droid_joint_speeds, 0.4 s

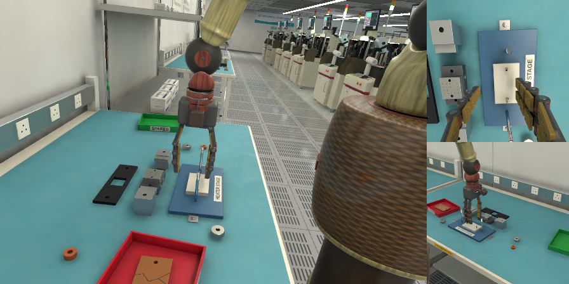R joints -22 23 45 91 -1 20 -90, 497 186 917, 1 0 -100, -93 -37 -1, 68. Torso joints 388. Camera 228 767 1257, 33 -86 -38, -91 -39 11

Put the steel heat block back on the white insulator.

[0.00, 0.36, -0.24, -0.48, 0.01, 0.35, -0.01, 0.53, 0.000]
